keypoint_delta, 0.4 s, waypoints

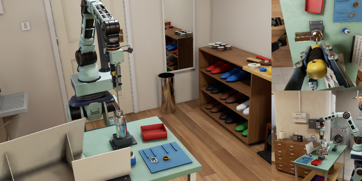R -135 514 1363, -1 100 -1, 50 0 -87, 28. Base. Camera 838, -3 37 93, 100 8 0

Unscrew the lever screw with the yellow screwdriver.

R496505501489500465518500537 B500500500
